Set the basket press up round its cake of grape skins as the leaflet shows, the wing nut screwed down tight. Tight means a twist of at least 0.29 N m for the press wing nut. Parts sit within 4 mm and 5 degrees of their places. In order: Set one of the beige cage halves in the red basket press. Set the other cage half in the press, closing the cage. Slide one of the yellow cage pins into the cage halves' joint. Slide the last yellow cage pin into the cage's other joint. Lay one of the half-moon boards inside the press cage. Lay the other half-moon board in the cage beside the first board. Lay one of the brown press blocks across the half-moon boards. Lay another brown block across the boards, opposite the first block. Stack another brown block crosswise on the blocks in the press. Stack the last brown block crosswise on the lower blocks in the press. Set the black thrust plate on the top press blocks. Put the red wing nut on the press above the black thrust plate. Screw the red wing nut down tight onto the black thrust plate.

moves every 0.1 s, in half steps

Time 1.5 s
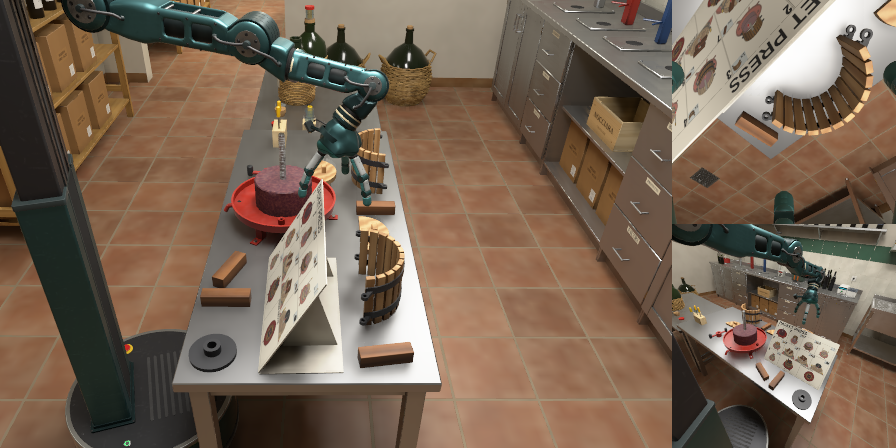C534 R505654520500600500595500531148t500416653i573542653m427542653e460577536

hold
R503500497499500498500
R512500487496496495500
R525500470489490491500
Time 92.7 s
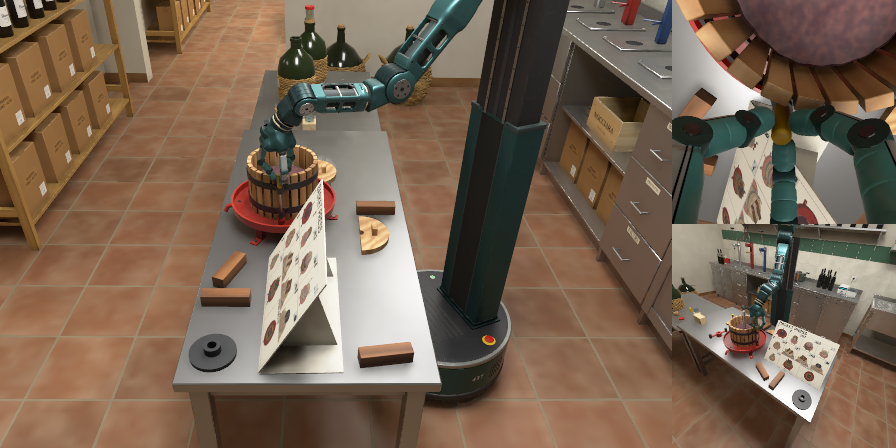C534 R465685584501600501599499485015t500483652i512507651m486508652e542626608

Rt500497500i510506502
Ri510506503
R500492500
R500476503t500500501i509505504
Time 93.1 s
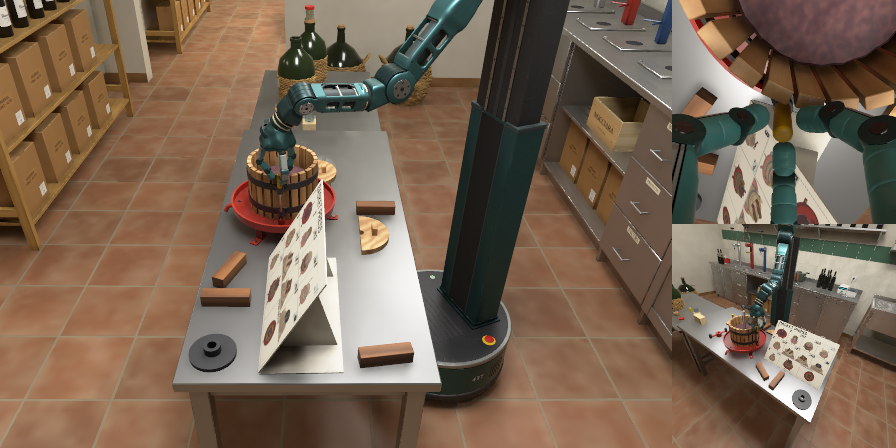C534 R465684584501600501599499485026t500479652i519511651m481511652e542626608

R498456501i506503503
R500442500i498499500
R500454497i495497499
R500478497
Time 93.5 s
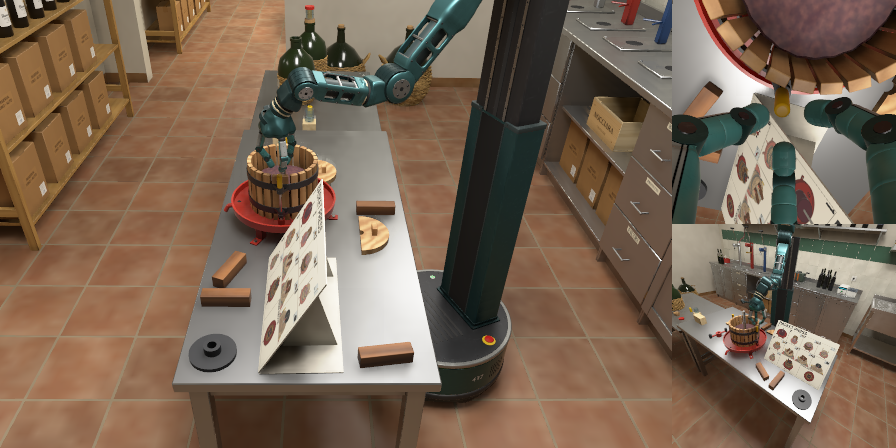C534 R465675584501600501599499485029t500479653i522512653m481511652e542625608

Ri497498499
hold
hold
hold
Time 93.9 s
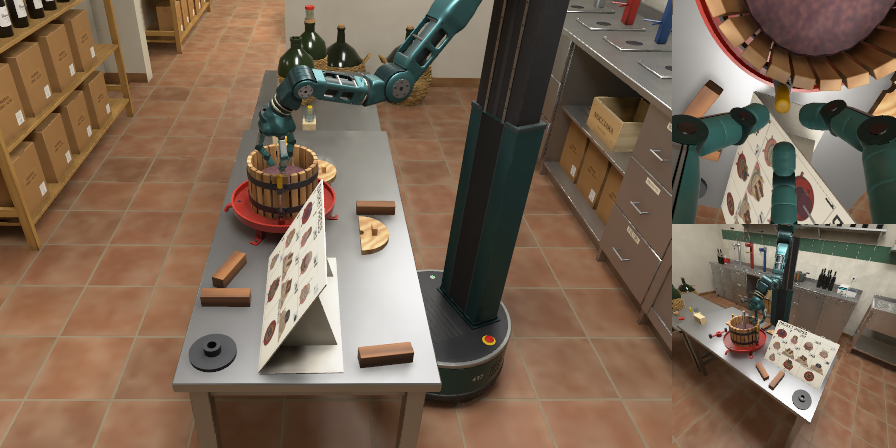C534 R465674584501600501599499485027t500479653i519511653m481511652e541625608

R530498503498508501500t500497500i503501500m497502501
R563498505495518504500t500491500i507504500m492504501
R594512507491526505500i507504500m493504500
R613528507491530505500
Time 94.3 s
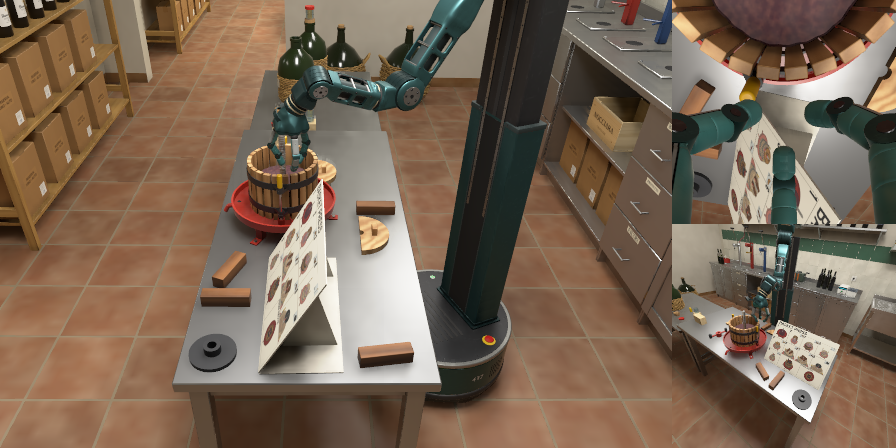C534 R476675585498600497596501474040t500471653i524514652m476514653e552633611

R617544506493536504500
R613556504494538502500
R605568504497540503500
R597576505500544503500
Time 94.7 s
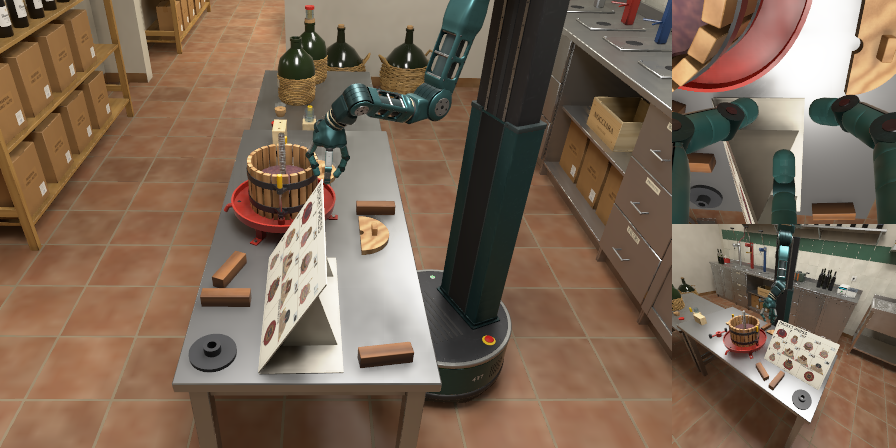C534 R501686586493600494585502448044t500470653i526515652m474515652e573642617

R590578506501542504500
R589578507501540507500
R587574511499538508500
R584570514499536508500
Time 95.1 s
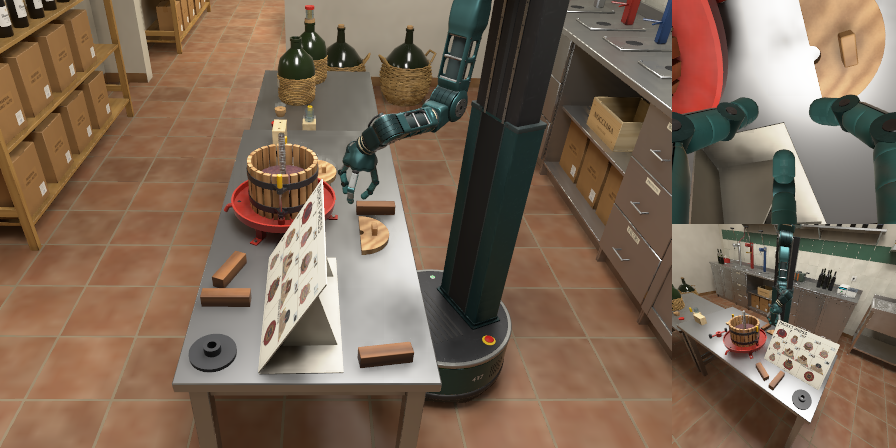C534 R520703588487599497566507425044t500470653i526515652m474515652e585645624

R571560514499530508500
R556548512500524506500
R532528506500514503500
hold
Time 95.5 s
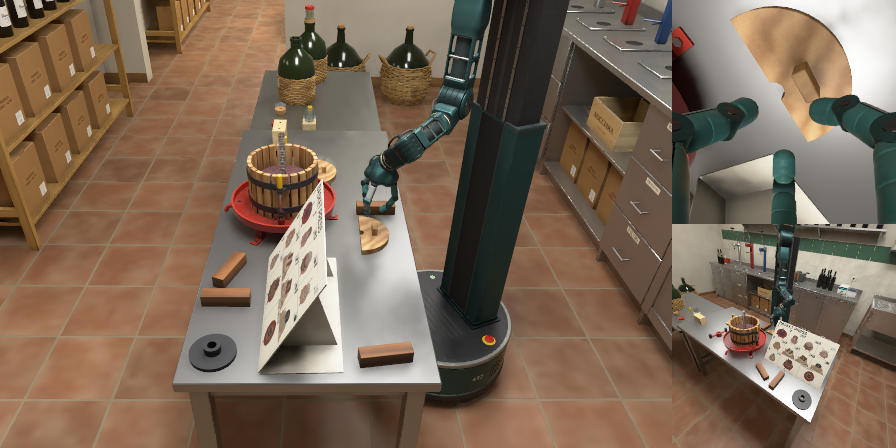C534 R532713590481598500551510414044t500470653i526515652m474515652e590645628

hold
hold
hold
hold
R500500497
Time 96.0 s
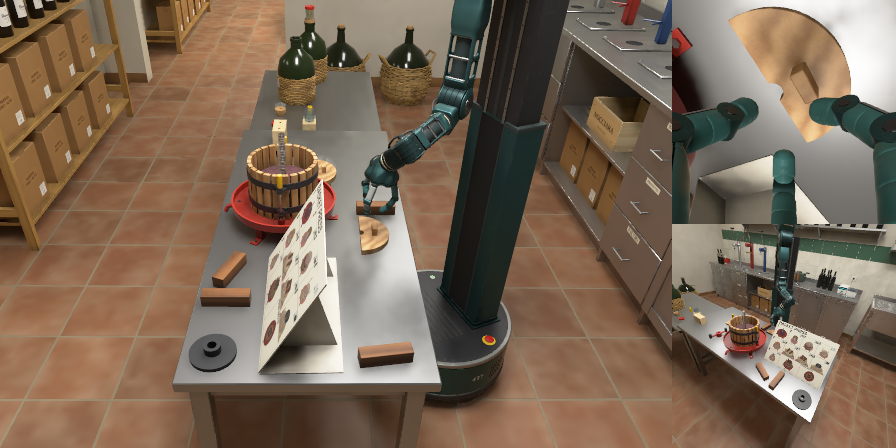C534 R532713590481598500551510414044t500470653i526515652m474515652e590645628

hold
hold
hold
R500526500
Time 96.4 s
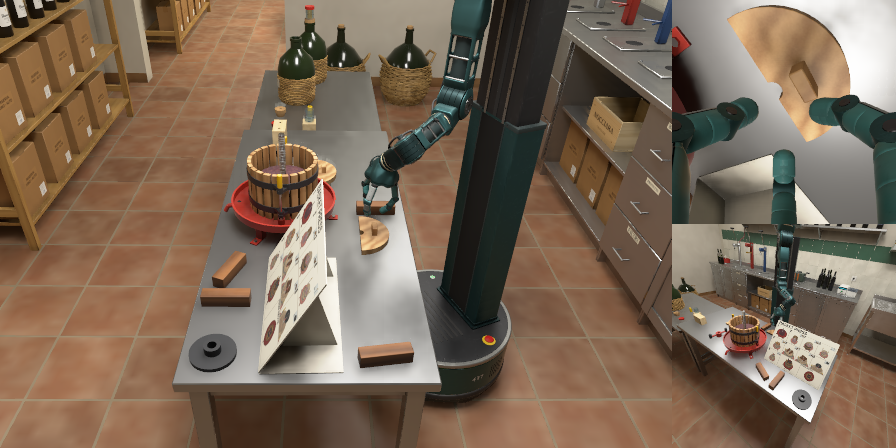C534 R532713590481598500551510414044t500470653i526515652m474515652e589645627

R500554500
R500562500
R500554500497500500500
R500544500
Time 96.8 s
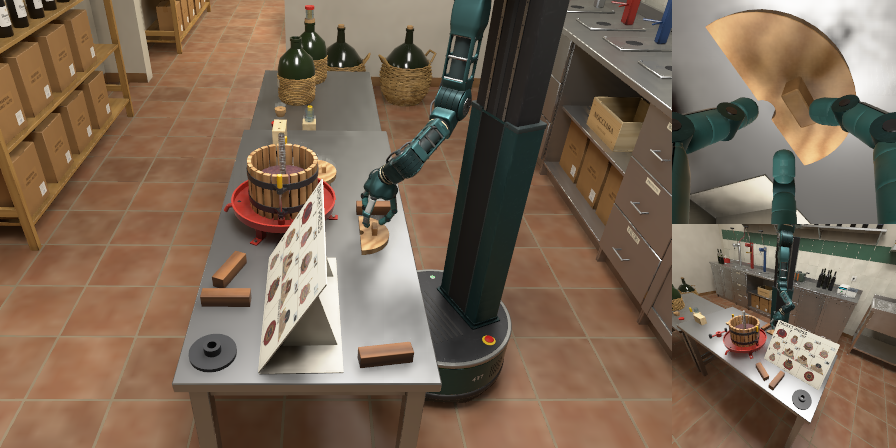C534 R532725590482598500551509414044t500470653i526515652m474515652e587645625

R500532500
R500516500
hold
hold
Rt500504500i498499500m502499500
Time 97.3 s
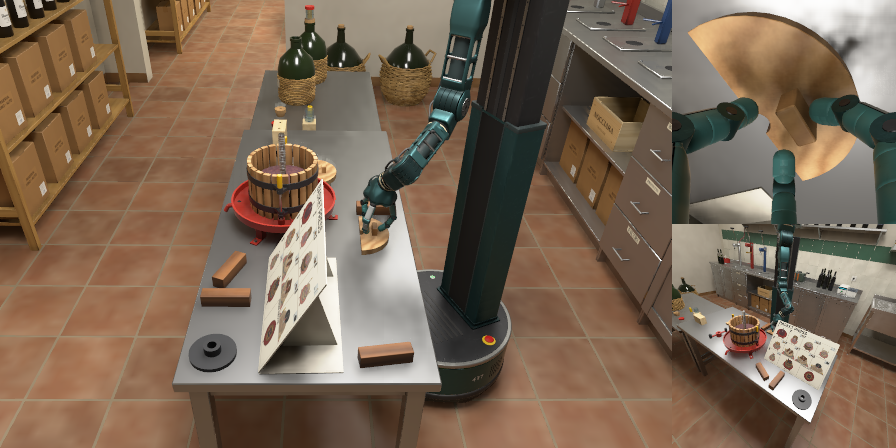C534 R532729590481598499551509414044t500470653i526515652m474515652e586645623

Rt500506500i496497500m504498500
Rt500506500
Rt500506500i496497500m504498500
Rt500506500i499500500m504498500
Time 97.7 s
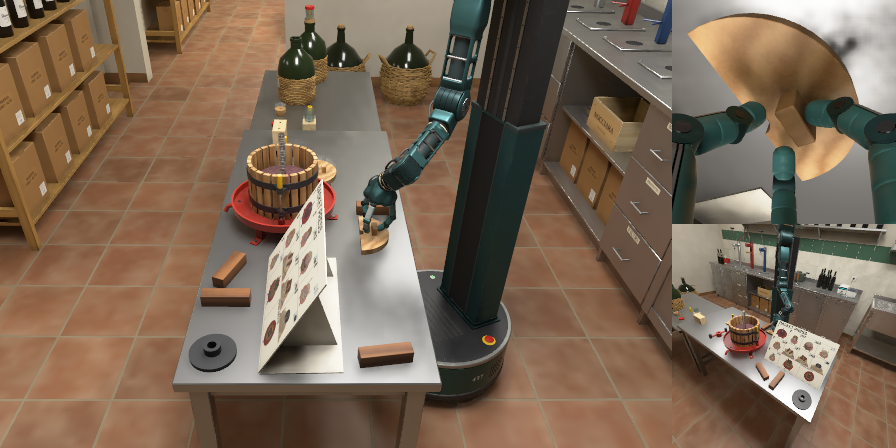C534 R532729590482598499551509414035t500476653i523513653m477513652e586645623

Rt500506500m504498500
Rt500506500m504498500
Rt500506500m504498500
Rt500506500m504498500
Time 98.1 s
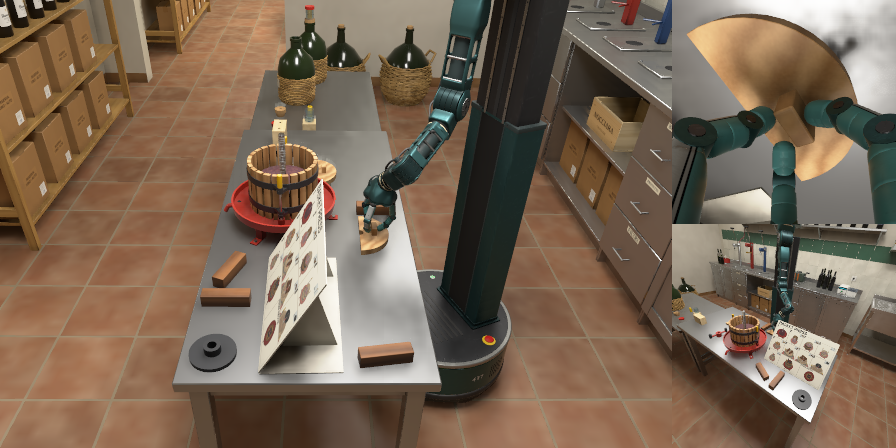C534 R532729590481598499551509414025t500485653i523513653m482510652e586645623

Rt500506500m504498500
Rt500506500m504498500
Rt500506499m504498500
Rt500506499m504497500
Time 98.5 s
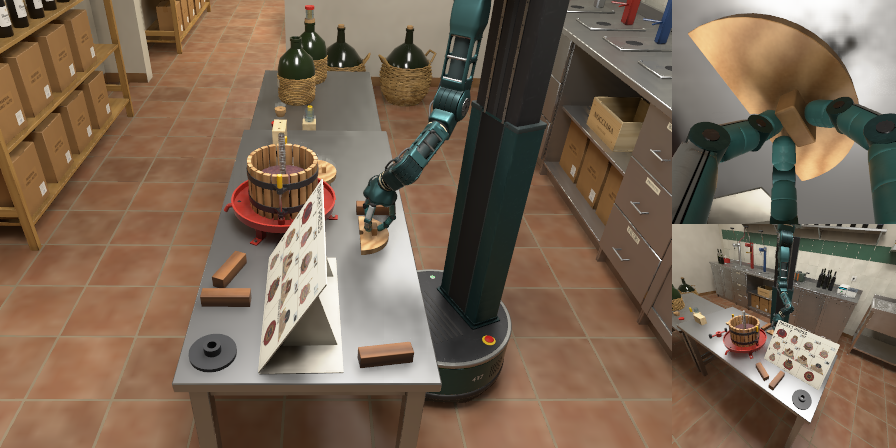C534 R532729590481598499551509414017t500491653i523513653m487508653e586645623

Rm504497500
Rm505497500
Rt500501500m505497500
Rt500501499m505497499
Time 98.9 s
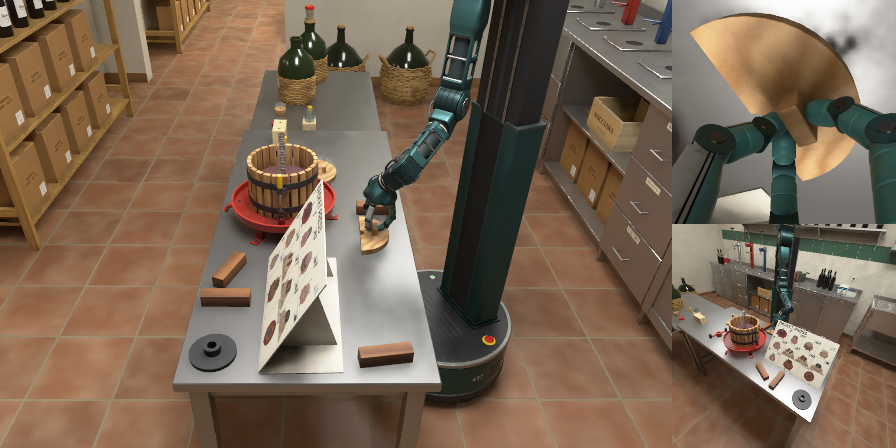C534 R532729590481598499551509414013t500493653i524514653m491505653e586645623

Rt500504498i496498499m504498498
Rt500511495i488493495m511494493
Rt500516491i481489490m518490487
Rt500518489i479488489m520489485
R500500500t500512493i485492493m514492491
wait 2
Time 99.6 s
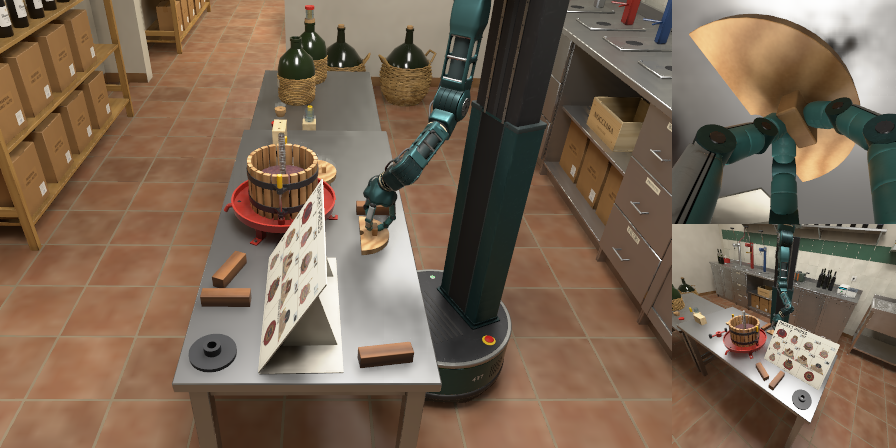C534 R532729590482598499551509414009t500495653i522513652m493504652e586645623

R500482500
R500464500
R500450500
R500444500t500513492i485491493m514492490
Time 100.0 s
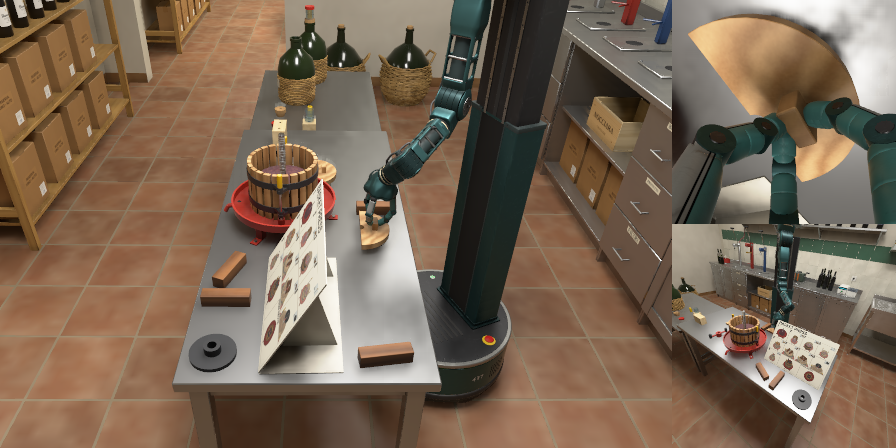C534 R532723590482598499551509414009t500495653i522513652m493504652e588645626

R500462500t500515492i483490492m516491489
R500486500t500516490i481489490m518490487
Rt500517490i480488489m519489486
Ri480488490
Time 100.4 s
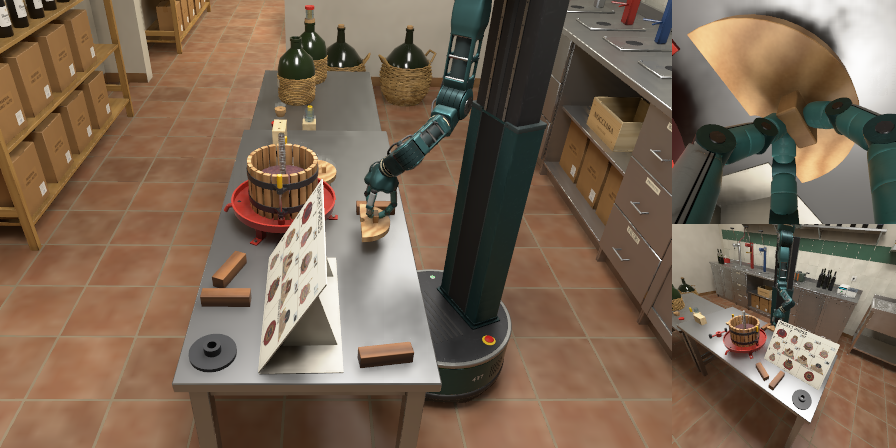C534 R532718590482598499551509414009t500495652i522512652m494504652e589645627

hold
hold
R481468506502502499500
R460434512
